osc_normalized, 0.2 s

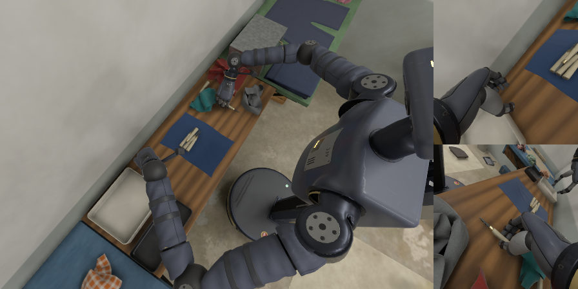R 520 -206 17, 0 0 -100, -23 97 0, 9, tips 16 35 124, 21 60 125, 4 58 125, -12 55 122, -27 57 109. L 604 253 103, 0 0 -100, -94 34 0, 40, tips 15 -19 124, 21 -75 126, 4 -74 126, -13 -75 122, -28 -77 109. Base. Camera 311 347 876, 14 -35 -92, -85 -52 7

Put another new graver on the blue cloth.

[0.000, 0.006, 0.094, 0.001, -0.006, -0.041, 1.00, 0.000, 0.000, 0.000, 0.000, 0.000, 0.000, 0.000, 0.000, 0.000, 0.000, 0.000, 0.000, 0.000, 0.000, 0.000, 0.000, 0.000, 0.000, 0.000, 0.000, 0.000, 0.15, 0.000, 0.000, 0.000, 0.000, 0.000, 0.000, 0.000, 0.000, 0.000, 0.000, 0.000, 0.000, 0.000, 0.000, 0.000, 0.000, 0.000, 0.000]
